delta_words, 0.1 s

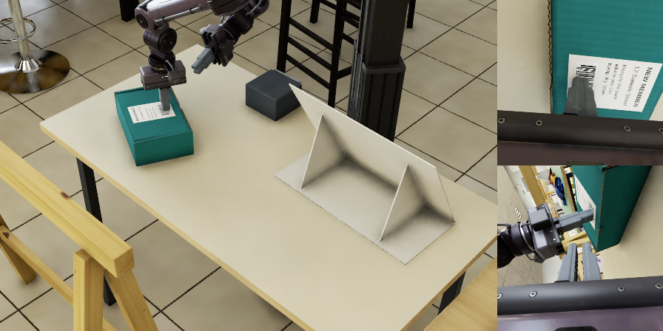R -139 1099 1719, -55 25 -80, 29 95 10, 6. L -221 1153 1615, -1 100 0, -94 -1 -34, 0. Base. Camera 1240, 0 65 76, 100 0 0

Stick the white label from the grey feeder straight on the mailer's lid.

R right 0 tipaway 0 open 2 L right 1 down 4 tipaway 0 B500500500
